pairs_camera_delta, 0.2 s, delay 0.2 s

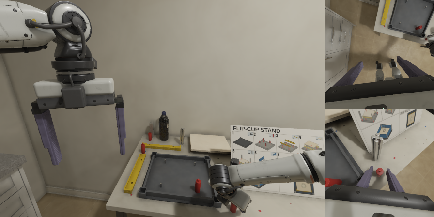R 291 378 582, 46 67 58, 59 26 -76, 50. L -165 101 335, 0 95 33, 97 -8 24, 128. Base. Head -15 19. Camera 1387, 0 -95 -33

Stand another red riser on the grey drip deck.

R: position x=-1 y=+0 z=+0 rotation rx=+0.0 ry=-0.1 rz=+0.1 grip=-40
